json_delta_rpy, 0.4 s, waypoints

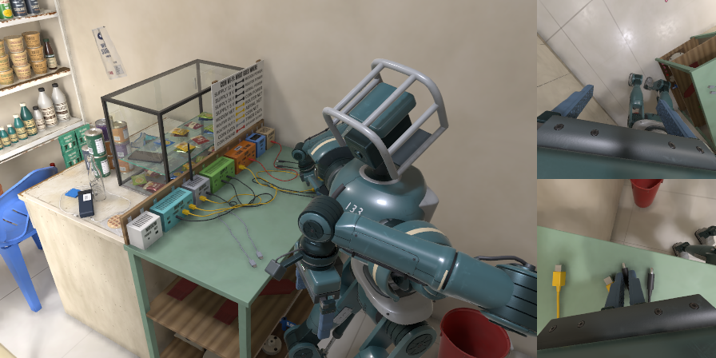R -83 -608 795, -40 14 -91, 33 95 0, 10. L 307 281 1174, 0 0 -100, 0 -100 0, 110. Base. Camera 542 783 1800, -23 -81 -53, -96 27 2

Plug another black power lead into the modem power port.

{"right": {"position": {"x": 29.4, "y": 10.8, "z": 36.5}, "rotation": {"roll": 0.0, "pitch": -0.1, "yaw": 3.5}, "grip": 0.00}, "left": {"position": {"x": 0.1, "y": -0.6, "z": 0.4}}, "base": {"forward": -0.2, "left": -0.2, "turn_left": 0.0}}
